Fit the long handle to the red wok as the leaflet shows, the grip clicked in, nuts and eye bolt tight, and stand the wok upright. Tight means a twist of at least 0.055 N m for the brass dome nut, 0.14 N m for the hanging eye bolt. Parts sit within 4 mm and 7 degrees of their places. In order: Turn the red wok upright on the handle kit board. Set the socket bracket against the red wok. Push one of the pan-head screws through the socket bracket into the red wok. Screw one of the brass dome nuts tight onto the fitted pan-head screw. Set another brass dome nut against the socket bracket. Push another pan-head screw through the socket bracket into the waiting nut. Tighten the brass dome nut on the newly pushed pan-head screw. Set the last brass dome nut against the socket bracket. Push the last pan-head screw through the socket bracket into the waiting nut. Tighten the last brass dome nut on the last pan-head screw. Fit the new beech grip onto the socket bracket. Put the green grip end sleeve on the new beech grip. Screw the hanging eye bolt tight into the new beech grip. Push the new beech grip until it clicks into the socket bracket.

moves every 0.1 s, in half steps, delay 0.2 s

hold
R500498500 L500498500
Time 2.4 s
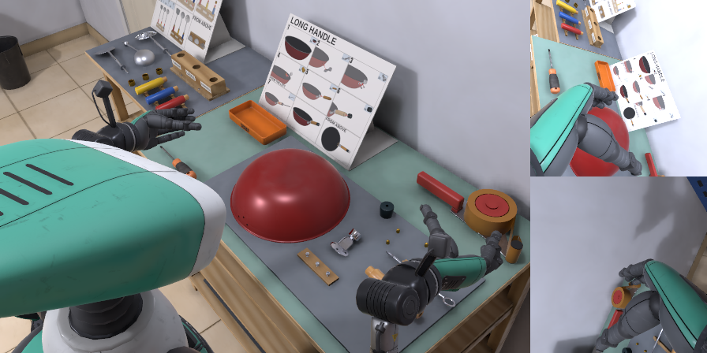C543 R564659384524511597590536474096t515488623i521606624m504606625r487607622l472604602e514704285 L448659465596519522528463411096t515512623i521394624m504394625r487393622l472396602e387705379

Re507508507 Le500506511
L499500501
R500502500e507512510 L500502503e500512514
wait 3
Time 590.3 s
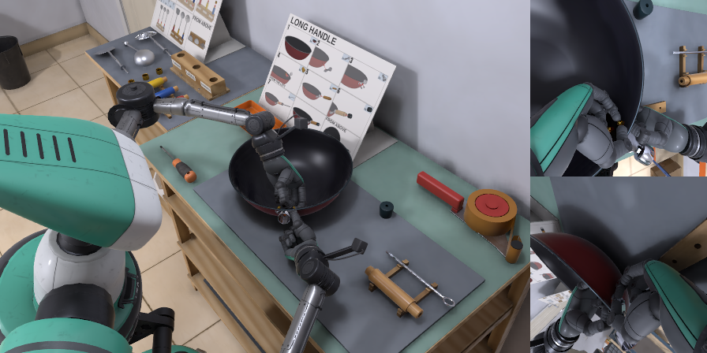C543 R497719450461472588511593534000t520536607i522554609m506545563r490543556l478542551e469721326 L497719451497538408447421469005t521468606i519442608m506455562r490457556l478458551e404681515

L497500500501488527500
L497498500501474562500e557550490
L499498499502464586500i500500501
L500498497503462593500i500501501
L499498499503464593500i500501501
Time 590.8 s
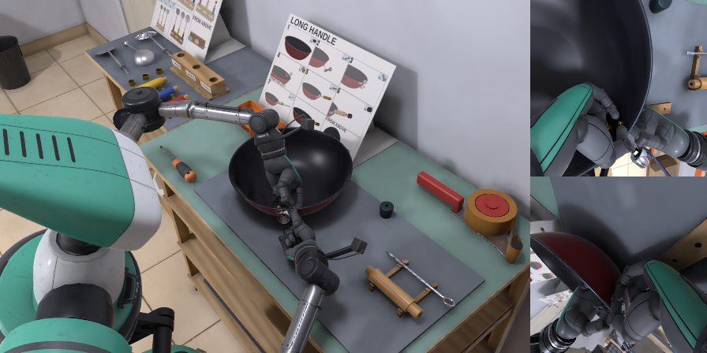C543 R497719450461472588511593534000t520536607i522554609m506545563r490543556l478542551e469721326 L497719451498537407477410464006t521468606i518438608m506455562r490457556l478458551e414689513

L499496499501464592500
L499498499502474567500
L499498499502490531500i500501500
hold
hold
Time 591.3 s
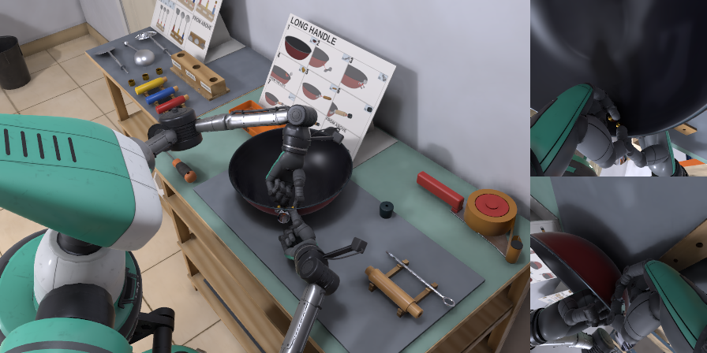C543 R497718450461472588511593534000t520536607i522554608m506545563r490543556l478542551e469721326 L497718451498538407549420466006t521468606i518440608m506455562r490457556l478458551e430696507

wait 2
L499496496
L499494496
hold
Li499500501
hold
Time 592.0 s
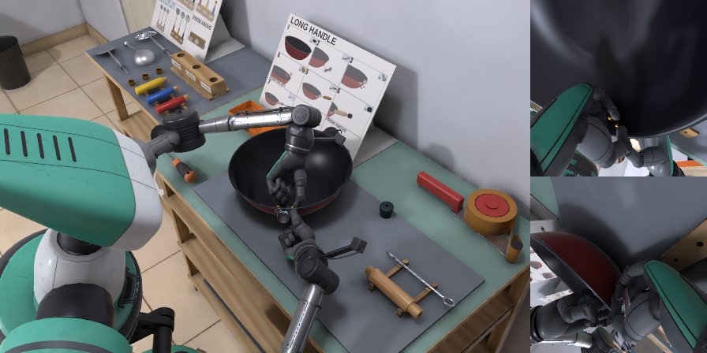C543 R496718450461472588511593534000t520536607i522554608m506545563r490543556l478542551e469721326 L497718451497538408552422466005t521468606i518440608m506455562r490457556l478458551e431697506

Lt497497500i500503500m500502512r500503510l501503509
Lt497495500i501506499e498490504
hold
Lt499501500i500505500
L499498499t500498498i501504498
Lt502487492i503513491m500500498r500500498l500499498
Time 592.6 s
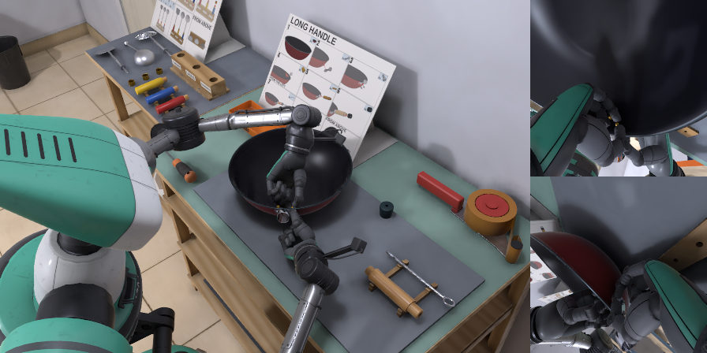C543 R496718450461472588511593534000t520536607i522554608m506545563r490543556l478542551e469721326 L497718450497538408552422466000t518465607i519444608m507457574r490460565l479461559e431695506

Lt503477485i505520484m500500497r500500497l501500497
Lt503480487i504518486m500500497l501500497
Lt503480487m500500497r500500497l501499497
Lt503478484i505521483m500500497r500500497l501499497
Lt504476482i506523481m500500497
Lm500500497r500499497l500500498
